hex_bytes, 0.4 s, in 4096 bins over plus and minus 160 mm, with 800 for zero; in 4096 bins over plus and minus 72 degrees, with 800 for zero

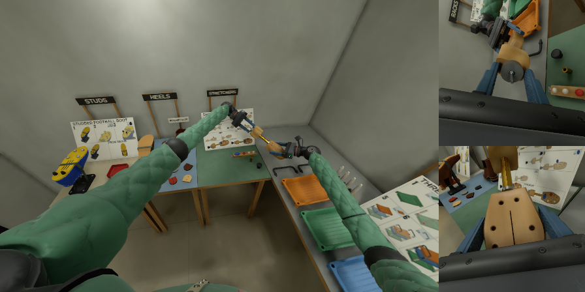R 349 640 695, -82 27 51, 53 0 85, 87. L 202 551 792, 75 42 -51, -48 88 2, 44. Base. Camera 824, 0 67 75, 100 0 0

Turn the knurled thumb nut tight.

8008008008008008004B28057FE7C18008008008AE800800800
